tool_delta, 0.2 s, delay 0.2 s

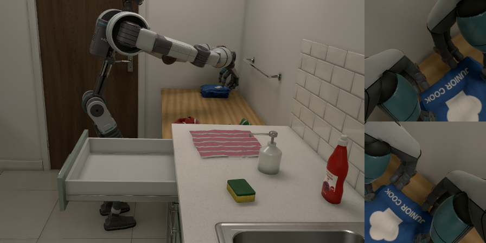R 381 603 2612, -35 93 12, 89 29 36, 49, tips 21 23 153, 30 93 155, 6 93 154. L 371 601 2723, -28 96 1, -96 -28 5, 47, tips 21 -25 153, 30 -92 155, 6 -92 155. Base. Camera 1503, 2 33 94, 100 -5 0

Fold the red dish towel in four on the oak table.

R502498488500500500501t500499500i500501500m500501500 L500500488500500500502t500501500i500499500m500499500 B500500500
